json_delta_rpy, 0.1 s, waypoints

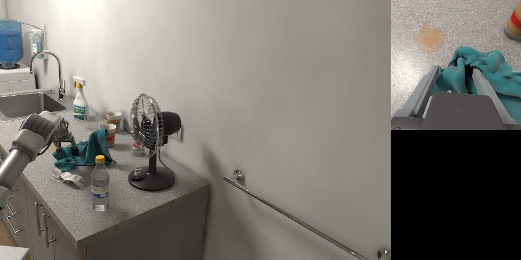R -54 790 982, -13 66 -74, 98 19 0, 60. Camera 542 -578 1677, 0 93 -37, 100 4 9

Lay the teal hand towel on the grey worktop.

{"arm": {"position": {"x": 7.1, "y": -33.7, "z": 81.2}, "rotation": {"roll": -0.4, "pitch": 0.2, "yaw": 0.1}}}
